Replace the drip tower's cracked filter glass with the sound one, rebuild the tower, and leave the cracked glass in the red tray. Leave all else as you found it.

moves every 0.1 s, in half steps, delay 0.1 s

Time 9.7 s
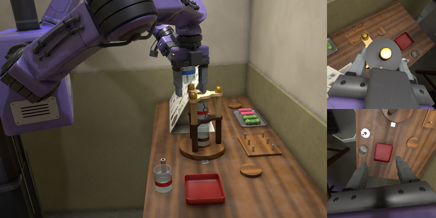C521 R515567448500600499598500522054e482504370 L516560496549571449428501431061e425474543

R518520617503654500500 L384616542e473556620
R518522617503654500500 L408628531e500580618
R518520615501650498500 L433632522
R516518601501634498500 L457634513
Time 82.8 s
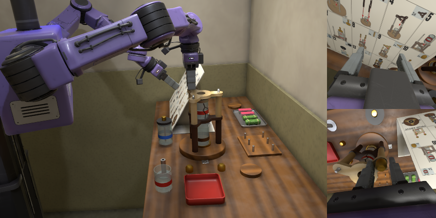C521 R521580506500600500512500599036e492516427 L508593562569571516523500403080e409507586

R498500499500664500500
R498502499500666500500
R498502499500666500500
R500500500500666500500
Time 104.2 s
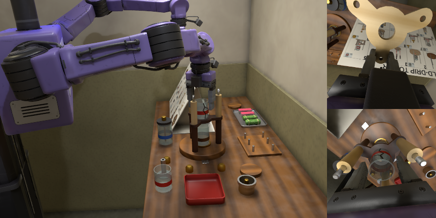C521 R528596492500600500585500448068e497526415 L515563560500600500503500600029e432501570

hold
hold
R500500500500500500495
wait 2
R500482500
R500462500
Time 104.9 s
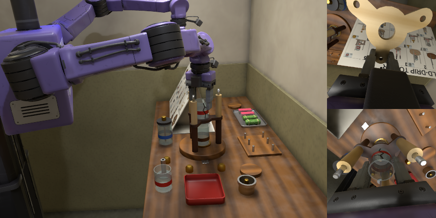C521 R528596492500600500585500448051e497526415 L515563560500600500503500600029e432501570

R500426500
R498394496
R497362485
R495350464
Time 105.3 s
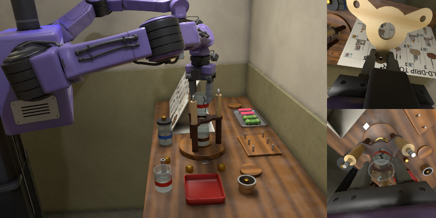C521 R528587492500600500585500448051e496522415 L515563560500600500503500600029e432501570

R491376420
R487420376
R482476343
R482522327
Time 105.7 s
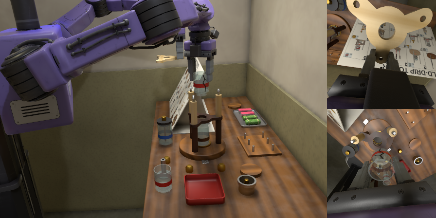C521 R527567483501600500585499448051e494511405 L515563560500600500503500600029e432501570

R480558326e476534335
R478580332
R479592337
R479602343
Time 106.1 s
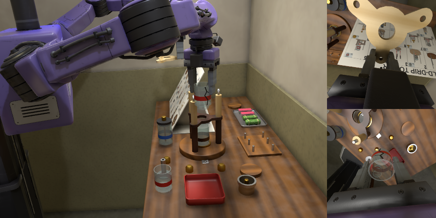C521 R525573457501600501585499447051e491514379 L515563560500600500503500600029e432501570

R481616354
R482632373
R486644406
R491646440
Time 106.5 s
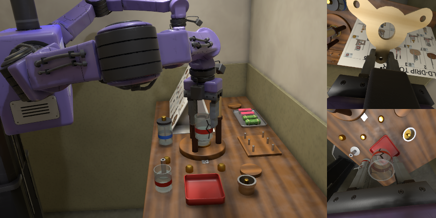C521 R522590434501600500585500448051e483522360 L515563560500600500503500600029e432501571

R493628470
R495598486
R498560496
hold
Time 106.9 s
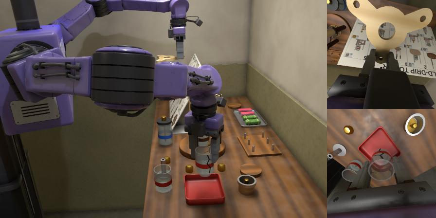C521 R521610426500600500585500447051e481530357 L515563560500600500503500600029e432501571

hold
hold
hold
hold
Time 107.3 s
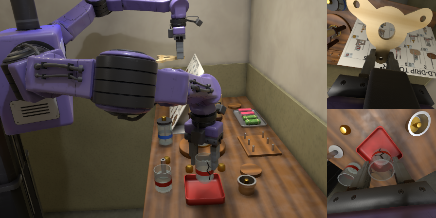C521 R521614426500600500585500448051e482531357 L515563560500600500503500600029e432501570

R496516502
R495534504
R494546505
R495546504
R496540502
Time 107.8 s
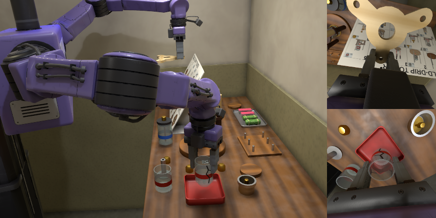C521 R520618426500600500585500448051e483532358 L515563560500600500503500600029e432501570

R497532500
R497522500
hold
hold
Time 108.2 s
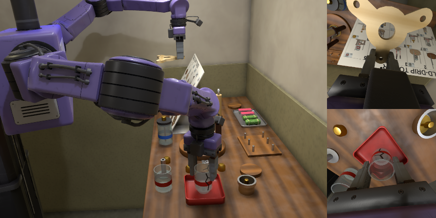C521 R520624427500600500585500448051e484534359 L515563560500600500503500600029e432501570

hold
R500502500500500500517
hold
hold
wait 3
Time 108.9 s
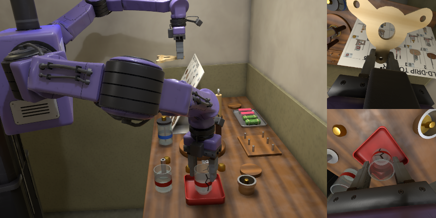C521 R520624427500600500585500448057e484534359 L515563560500600500503500600029e432501570

hold
hold
R500496500
R500482500
R500462500
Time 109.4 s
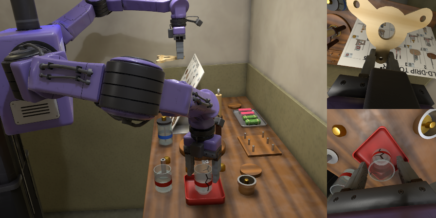C521 R520624427500600500585500448068e484534359 L515563560500600500503500600029e432501570

R499430502e485482481
R489406501
R447416507
R400444512
